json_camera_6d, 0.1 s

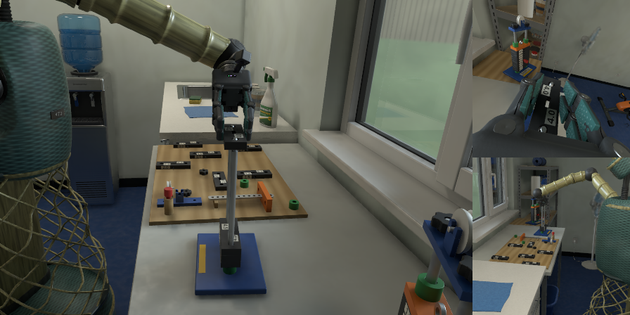R -4 -62 669, 6 73 -68, -100 -1 -9, 40. Base. Camera 494, 4 -94 -35
{"arm": {"position": [-0.004, -0.062, 0.669], "rotation": [0.068, -0.679, -0.731, -0.996, -0.006, -0.088], "gripper": 0.040}, "base": [0.000, 0.000, 0.000]}

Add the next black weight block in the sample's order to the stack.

{"arm": {"position": [-0.004, -0.059, 0.670], "rotation": [0.068, -0.680, -0.730, -0.996, -0.005, -0.088], "gripper": 0.028}, "base": [0.000, 0.000, 0.000]}
